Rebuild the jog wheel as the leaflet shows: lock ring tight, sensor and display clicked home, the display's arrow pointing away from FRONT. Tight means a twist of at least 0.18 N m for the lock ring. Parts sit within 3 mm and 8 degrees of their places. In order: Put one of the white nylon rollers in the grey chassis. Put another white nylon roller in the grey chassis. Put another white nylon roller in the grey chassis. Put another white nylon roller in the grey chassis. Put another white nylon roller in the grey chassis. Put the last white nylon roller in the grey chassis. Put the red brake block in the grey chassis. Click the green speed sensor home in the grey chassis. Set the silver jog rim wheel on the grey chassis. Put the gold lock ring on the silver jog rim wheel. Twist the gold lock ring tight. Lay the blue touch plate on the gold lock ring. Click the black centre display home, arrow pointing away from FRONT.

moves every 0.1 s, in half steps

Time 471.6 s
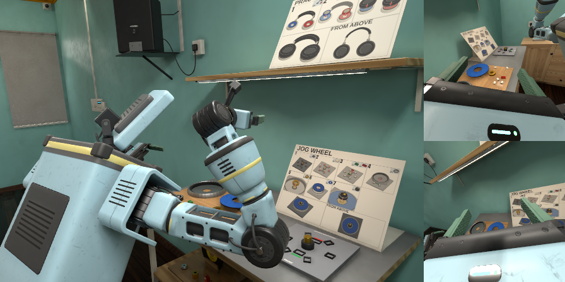C511 R522524471545507589588515455110e526591405 L435576558588507454454536418110e320610590

hold
L500492500
L500478500
L500458500
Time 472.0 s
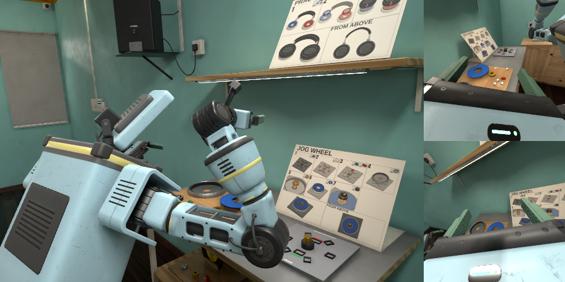C511 R522524471544507589588515455110e526591405 L435573558588507454454535418110e320609590

L500440500
L499440498
L499452498
L500472500
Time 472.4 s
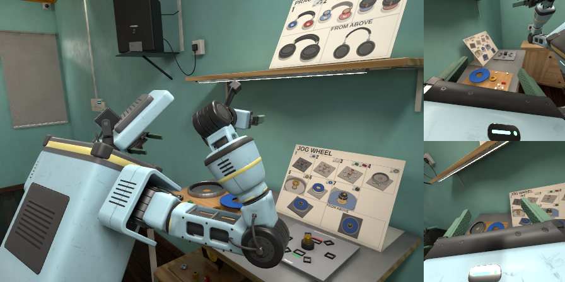C511 R522524471545507589588515455110e526591405 L435561558588507454454536419110e325603594

hold
L500498500
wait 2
R500496500 L500494500
R499484498e495484491 L499482498e503490498
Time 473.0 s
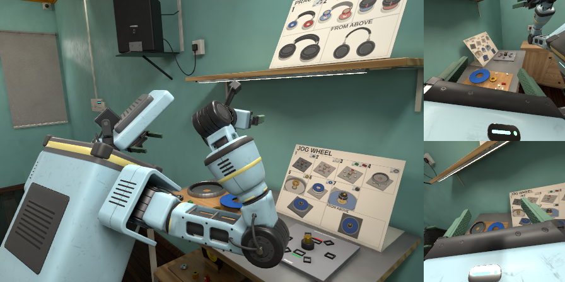C511 R522524471544507589588515455110e526590404 L435560558588507454454535419110e325602594

R498468497e492468486 L499468498e504476495
R497454495502500499500e493456488 L499454498502500499500e504462495
R496444498e490446483 L499446498e508458498
R499440498e489440477 L499440498e508454498
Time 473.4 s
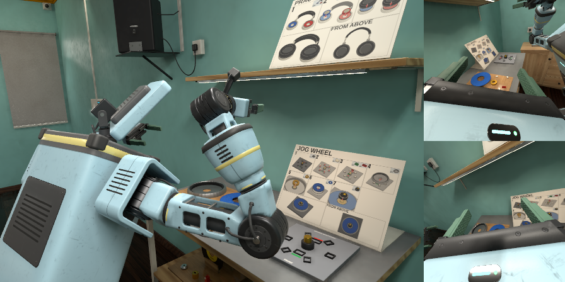C511 R521514470544506589588515455110e524581401 L435551558588507453454536419110e327595594

R499444498e490444483 L498444501e504452495
R499452498e493454492 L500452500e500454493
R500454500502500499500e495456496 L500454500502500499500e499456491
R500456500e495458496 L500456500e499458491
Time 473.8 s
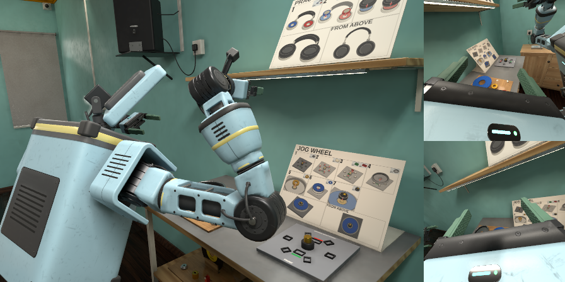C511 R521503470544505589588515455110e522570398 L435539558588507453454537419110e328585592

R500458500e494458494 L500458500e498460489
R501462502e494460497 L501462502498500501500e497460488
R502474503498500501500e495472503 L502474503e493468483
R506490506e498486504 L503492505498500501500e495484484
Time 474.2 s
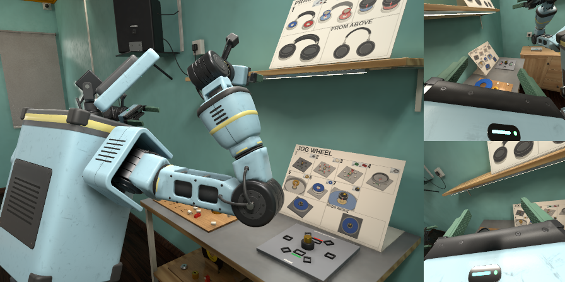C511 R521495470544506589588515455110e521562397 L435531558588507453454537419110e327576590

R506500506498500501500 L502502503498500501500e498498492
R502504503 L503506501e502504499
Le502500503
hold
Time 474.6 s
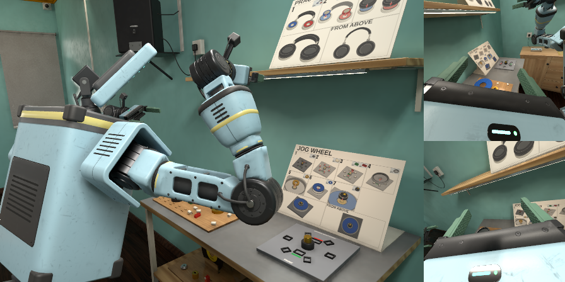C511 R522495471544507589588515455110e520562398 L436532558588507453454536419110e327577589

hold
R500498500 B501502498
B503507492
B506514484
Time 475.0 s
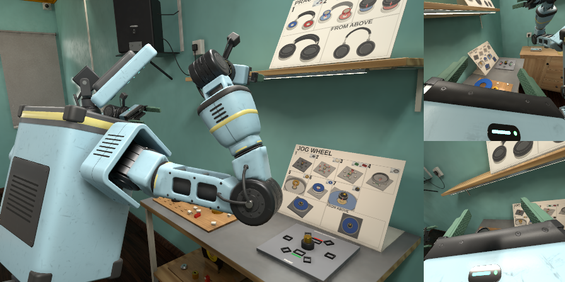C511 R522495470545506589588515454110e519562397 L436532558588507453453536419110e327576591

B509521477
B511527470
B513530465
B515532463
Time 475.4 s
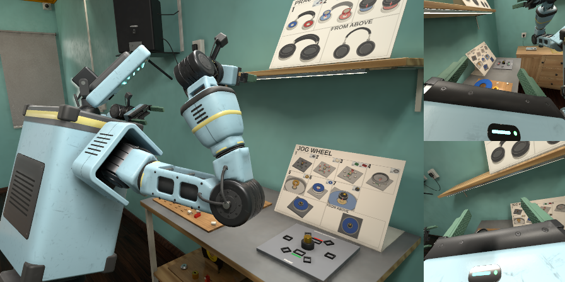C511 R516495470552506585584515447110e508562397 L438532565583507445447536423110e333576605

B515533463
B514532464
B513528468
L499498498 B511524473
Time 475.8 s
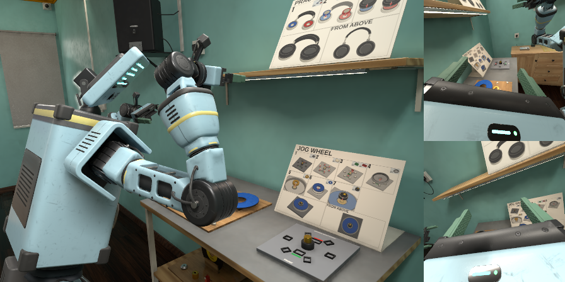C511 R509495470561506579578515439110e493562398 L442532573577507437439536429110e342576624

B508518479
B504510487
hold
hold
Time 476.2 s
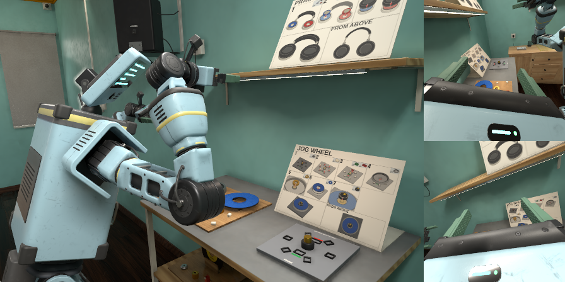C511 R507495470565507576575515435110e488562399 L444532576574507434436536432110e346576631

hold
hold
hold
hold
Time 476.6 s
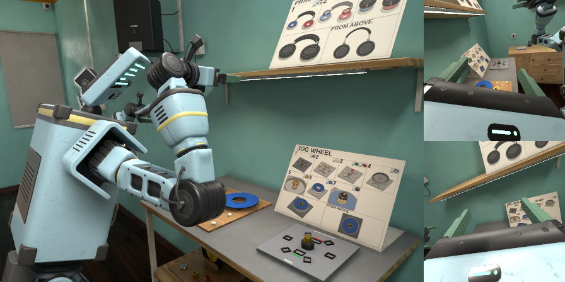C511 R507495469564507576575515435110e488562398 L444532575575507434436536432110e346576630

hold
R509512508498498501460
R517526522495498503460
R529548541488496507460
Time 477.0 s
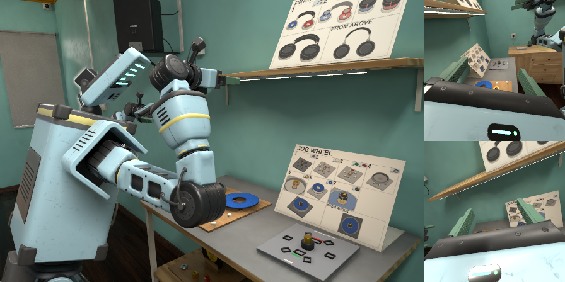C511 R509498471564508577575515436087e488563399 L444532575575507434436536432110e346576630

R537566552484492509460
R541582559483492510460
R538588561483492510471
R531588561482492508500
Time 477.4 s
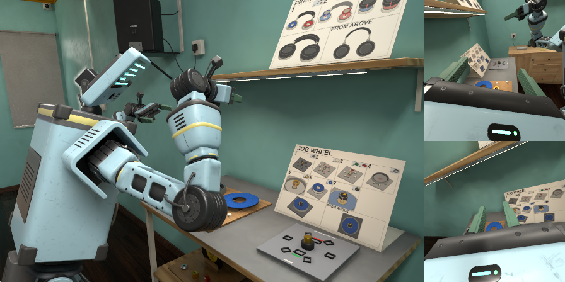C511 R517514484558522578578512438030e489569402 L444532575575507434436536432110e346576631

R525592559480492509500
R520594558480492509500
R517596557481492511500
R514598556483492510500e504516511
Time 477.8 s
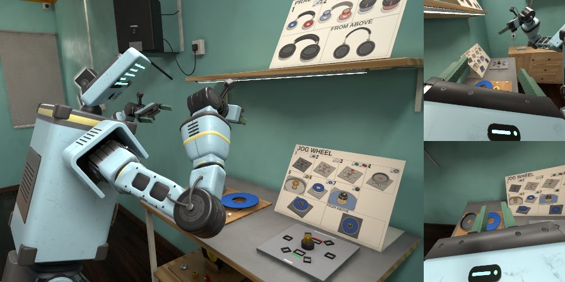C511 R522534496551538577581510442029e489571403 L444532575575507434436536432110e346576631

R513598555482492508500e509518523
R508600553480492509500
R504598551480492509500
R500602548480492509500
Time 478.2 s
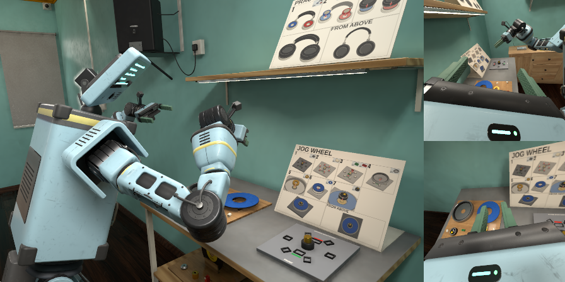C511 R524556508544552573583507445029e491576408 L444532575575507434436536432110e346576630

R497602546482494508500
R491604544479494508500
R489604541479494508500
R485602539479494508500
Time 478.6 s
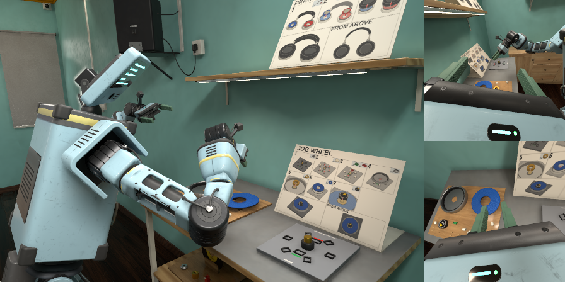C511 R523578517537565567586504448029e493583416 L444532575575507434436536432110e346576630

R481606534480494509500
R476604530479494508500
R469604527479494508500
R466598522481494507500
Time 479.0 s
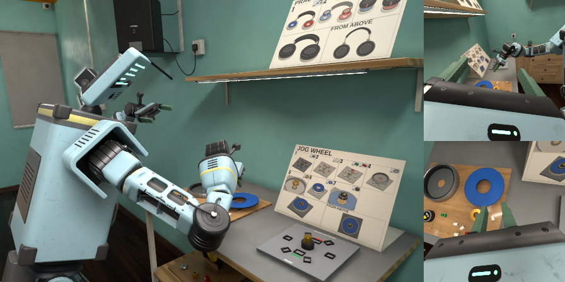C511 R518601524530577557588502452029e492591424 L444532575575507434436536432110e346576630

R465590516482494506500
R470572508487496505500
R479550503490498503500
R488530500
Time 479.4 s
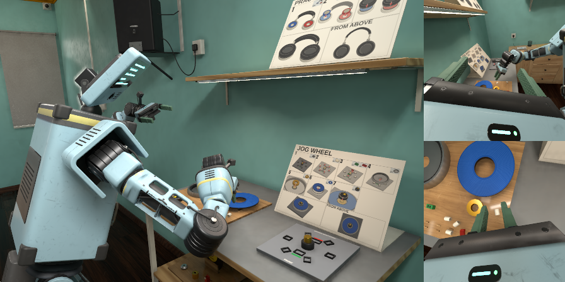C511 R512617526525583550589500455029e490597427 L444532575575507434436536432110e346576630

R496514500498500501500
R498506501
hold
hold
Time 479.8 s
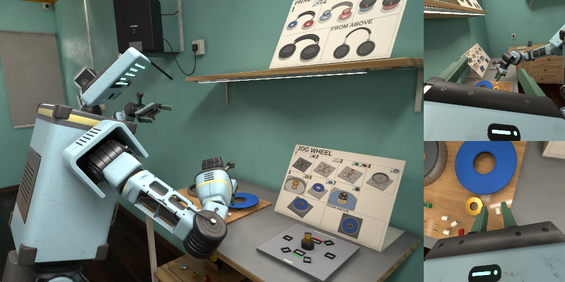C511 R511619527525584549589500455029e489597427 L444532575575507434436536432110e346576630

hold
R502508499
R502518499
R502530499
R502536499500498500500
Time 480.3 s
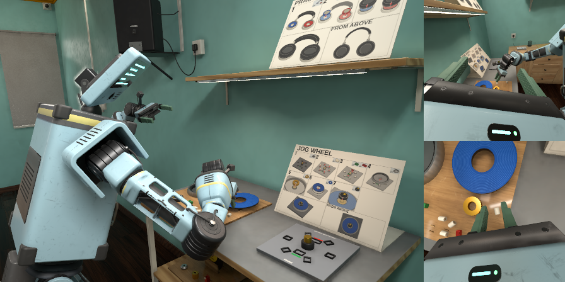C511 R512623526525583549589500455029e488598426 L444532575575507434436536432110e346576630

R502536499
R502528499
R500522500
R498516501
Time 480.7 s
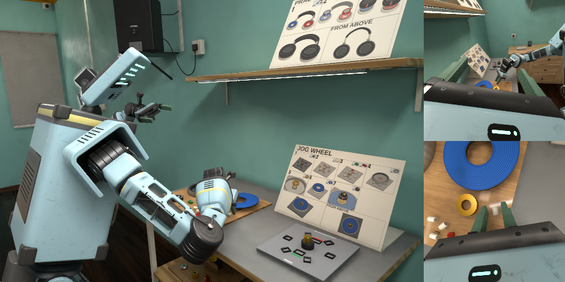C511 R512629526525584549590500455029e487600425 L444532575575507434436536432110e346576630

hold
hold
R502500499500500500470
hold
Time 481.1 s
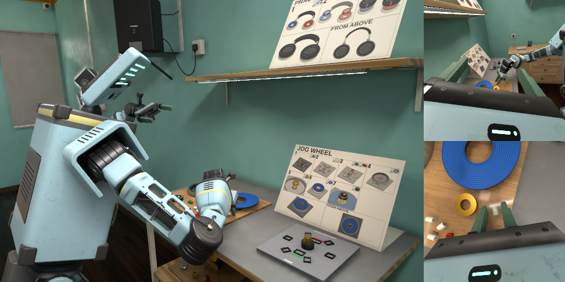C511 R512630526525584549590500455029e486601425 L444532575575507434436536432110e346576630

hold
hold
hold
hold
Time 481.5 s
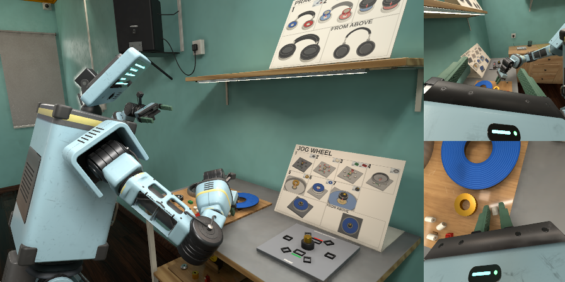C511 R512630526525584549590500455014e486600425 L444532575575507434436536432110e346576630

hold
hold
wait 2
R500494500
R500486500
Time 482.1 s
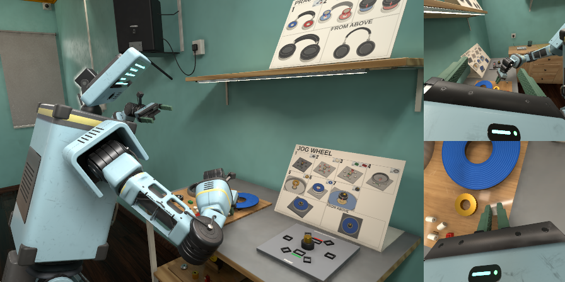C511 R512629526525584549590500455013e486600425 L444532575575507434436536432110e346576630

R502474496500502500500
R506466487500506500500
R518460467500514500500
R529458446500522500500
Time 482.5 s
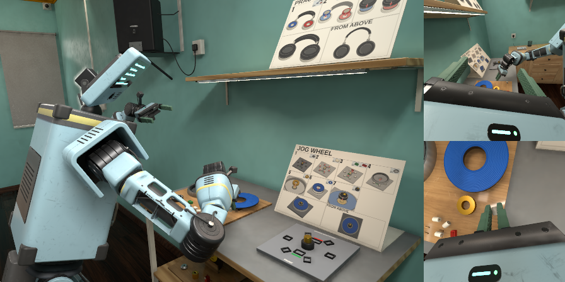C511 R515622521528583547586500449013e488597423 L444532575575507434436536432110e346576630

R540464429500528500500
R544470417500532500500
R547476410500534500500
R549480409498534501500
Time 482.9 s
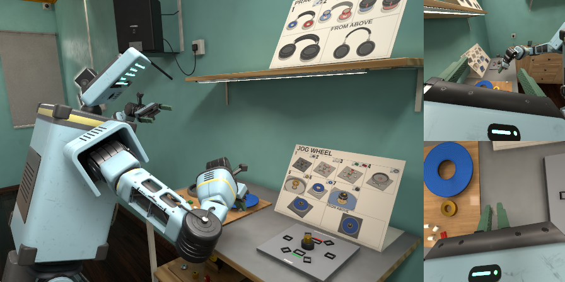C511 R524615503539583540572500430013e486589411 L444532575574507434436536432110e346576630

R549484409498534501500
R548490407500534500500
R548496407500534500500
R548500407500534500500
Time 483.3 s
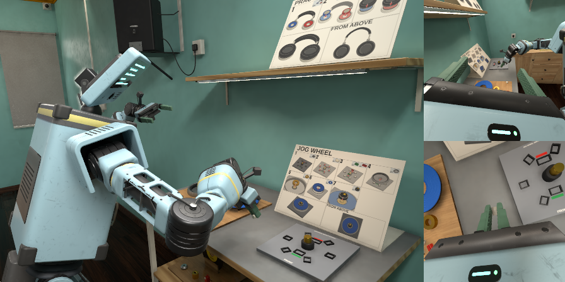C511 R534613484547584529552500415013e483576397 L444532575575507434436536432110e346576630

R543504415499532498500
R538508425497528499500e495392468
R534512432498526501500e501366486
R536518426500528500500e502378499
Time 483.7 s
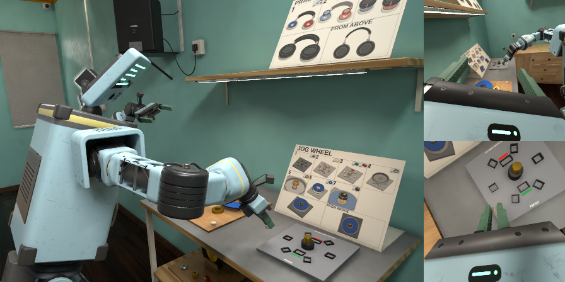C511 R542616467552584518533500405013e481553391 L444532575575507434436536432110e346576631

R535524429500528500500e498424501
R528524445500522500500
R516526463500514500500
R507516484
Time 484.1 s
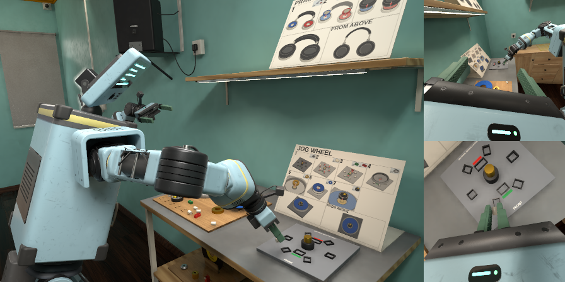C511 R547621457554583510519500402013e481543391 L444532575575507434436536432110e346576631

R502506496
R500504500
hold
hold
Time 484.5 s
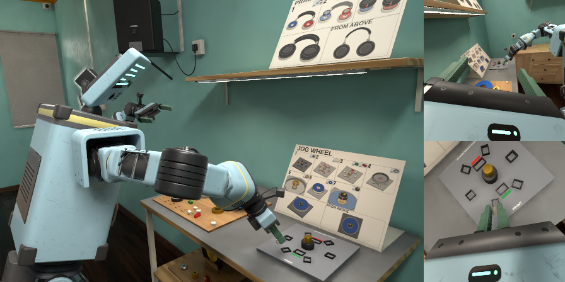C511 R548621457554583510519500402013e481544391 L444532575575507434436536432110e346576631

hold
hold
R505506501
R513512502
R522518501
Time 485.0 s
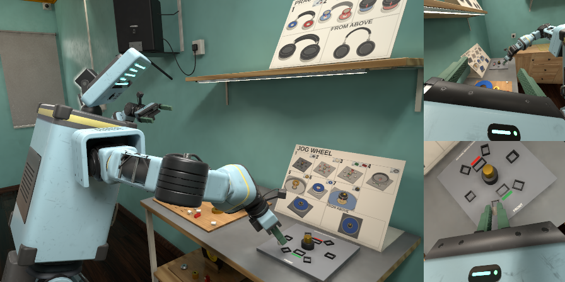C511 R549623457554583510519500402013e481548391 L444532575575507434436536432110e346576631

R526520501
R520522502
R510520501
R503514501
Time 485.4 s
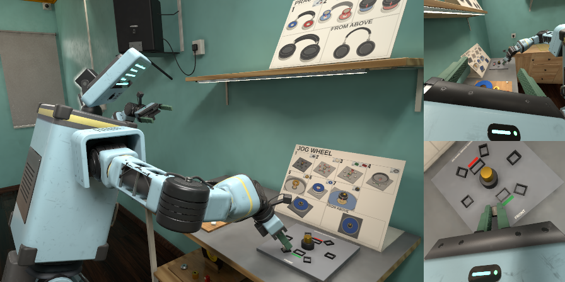C511 R553627457554583511519500402013e481560391 L444532575575507434436536432110e346576631

R500510500
hold
hold
R500502500500500500510
R500502500500500500508
